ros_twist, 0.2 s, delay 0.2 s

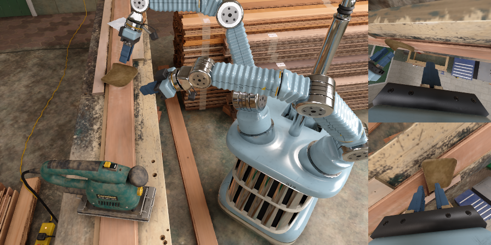R 303 -657 828, 44 -14 -89, 82 46 34, 28. L 425 -433 854, 29 -82 -50, 93 37 -7, 0. Camera 913 102 1438, -55 -42 -72, -60 80 -1

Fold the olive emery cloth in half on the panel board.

right_twist: {linear: {x: 0.004, y: 0.000, z: -0.042}, angular: {x: 0.00, y: 0.00, z: 0.00}}
right_gripper: {position: 0.028}
left_twist: {linear: {x: 0.006, y: -0.095, z: -0.029}, angular: {x: -0.09, y: -0.09, z: -0.13}}
left_gripper: {position: 0.000}
